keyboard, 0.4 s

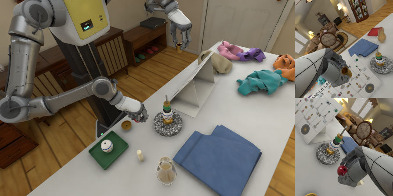R -118 571 445, 0 100 1, 97 0 -24, 31, tips 14 25 134, 26 72 135, 7 73 135, -11 47 60. L 112 348 690, 0 100 0, -66 0 75, 20, tips 16 -33 134, 26 -71 135, 8 -68 136, -11 -47 60. Camera 1492, -9 70 71, 99 12 0

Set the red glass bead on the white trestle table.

R> a1 f58 x15 thumb 0 0 1 L> x15
